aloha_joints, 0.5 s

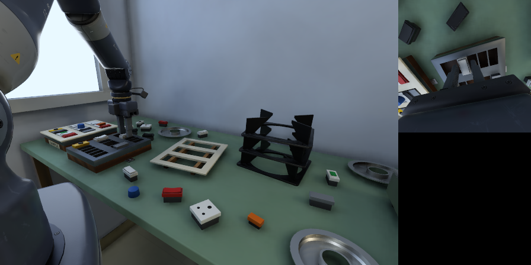R joints -60 53 70 0 57 37, 326 467 857, -1 0 -100, 39 -92 0, 31. Torso joints 490. Base. Camera 181 -241 1085, 53 79 -32, 83 -56 1
[-1.049, 0.921, 1.228, 0.005, 0.996, 0.646, 0.28, 0.490, 0.000, 0.000, 0.000]

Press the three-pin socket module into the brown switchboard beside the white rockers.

[-0.953, 0.716, 1.488, 0.004, 0.939, 0.347, 0.57, 0.490, 0.000, 0.000, 0.000]
